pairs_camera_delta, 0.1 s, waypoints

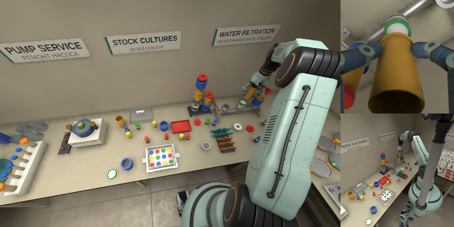R 491 -127 778, 0 57 82, -56 -68 48, 39, tips 0 -28 146, 23 13 146, -24 13 146. Base. Head -9 54. Camera 770, 0 -58 -81

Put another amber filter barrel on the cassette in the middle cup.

position x=+0 y=+12 z=+16 rotation rx=+0.2 ry=-0.2 rz=+0.1 grip=-14 thumb thumb_x=+0 thumb_y=+7 thumb_z=-2 index index_x=-9 index_y=-5 index_z=-4 middle middle_x=+9 middle_y=-5 middle_z=-3 | base forward=+0 left=+0 turn_left=+0.0
